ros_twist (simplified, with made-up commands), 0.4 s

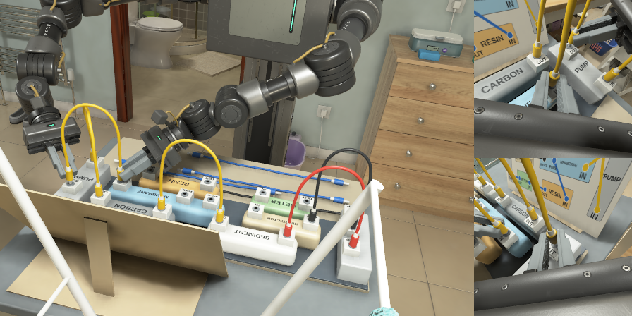R 709 -296 107, 54 69 -49, 79 -62 0, 14. L 660 -186 100, 59 -65 -48, -74 -67 0, 14. Base. Camera 1370 210 648, -83 -17 -53, -25 96 9

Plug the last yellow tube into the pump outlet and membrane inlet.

right_twist: {linear: {x: 0.000, y: 0.002, z: -0.024}, angular: {x: -0.01, y: 0.01, z: 0.00}}
right_gripper: {position: 0.000}
left_twist: {linear: {x: 0.001, y: -0.002, z: -0.033}, angular: {x: 0.03, y: 0.02, z: 0.01}}
left_gripper: {position: 0.000}
cmd_vel: {linear: {x: 0.000, y: 0.000}, angular: {z: 0.000}}
